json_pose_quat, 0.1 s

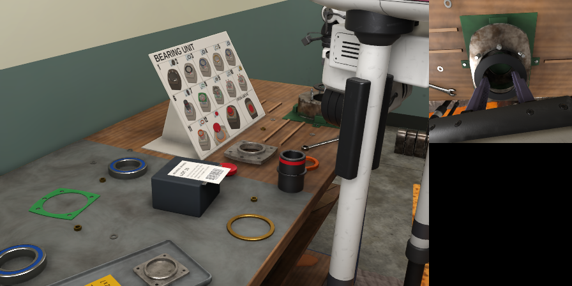R 602 -388 961, 0 -1 -100, 55 -84 1, 42. Base. Camera -319 827 1360, 72 -58 -38, -63 -78 0
{"arm": {"position": [0.602, -0.388, 0.961], "rotation": [0.004, 0.958, 0.286, 0.000], "gripper": 0.042}, "base": [0.000, 0.000, 0.000]}

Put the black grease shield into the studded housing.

{"arm": {"position": [0.602, -0.388, 0.956], "gripper": 0.047}}
